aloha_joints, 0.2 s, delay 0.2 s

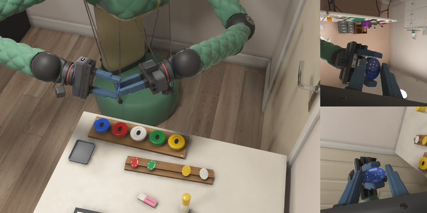R joints -39 86 47 116 135 -24 23, 714 -494 295, 75 64 -15, 14 -38 -91, 43. L joints 72 -5 -60 77 112 -43 -59, 722 -476 287, -23 -97 -12, 93 -25 25, 27. Torso joints 510. Camera 1370 -811 1101, -51 37 -78, 58 81 1
[1.252, -0.093, -1.054, 1.349, 1.949, -0.759, -1.026, 0.25, -0.676, 1.497, 0.827, 2.031, 2.356, -0.421, 0.400, 0.39, 0.510]

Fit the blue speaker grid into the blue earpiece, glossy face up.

[1.250, -0.089, -1.054, 1.353, 1.947, -0.758, -1.024, 0.21, -0.672, 1.493, 0.828, 2.028, 2.360, -0.430, 0.396, 0.45, 0.510]
